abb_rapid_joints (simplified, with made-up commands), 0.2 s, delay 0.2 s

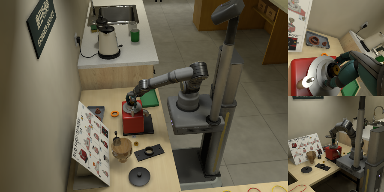R joints 83 -39 88 131 12 32 57, 415 4 190, 1 0 -100, 59 -81 0, 50, tips 13 8 105, 20 70 106, 6 70 105. Torso joints 508. Base. Camera 433 1270 1252, -6 -78 -62, -100 8 -1
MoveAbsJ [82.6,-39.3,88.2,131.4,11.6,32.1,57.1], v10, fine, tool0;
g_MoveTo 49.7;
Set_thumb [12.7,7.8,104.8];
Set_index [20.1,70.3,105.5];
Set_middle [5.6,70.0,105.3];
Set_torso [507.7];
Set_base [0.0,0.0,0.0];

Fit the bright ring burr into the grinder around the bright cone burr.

MoveAbsJ [83.4,-39.5,89.3,131.8,11.9,31.2,57.3], v30, fine, tool0;
g_MoveTo 25.3;
Set_thumb [13.0,16.8,103.3];
Set_index [19.6,64.8,105.0];
Set_middle [5.6,65.1,104.3];
Set_base [0.2,-0.1,0.0];
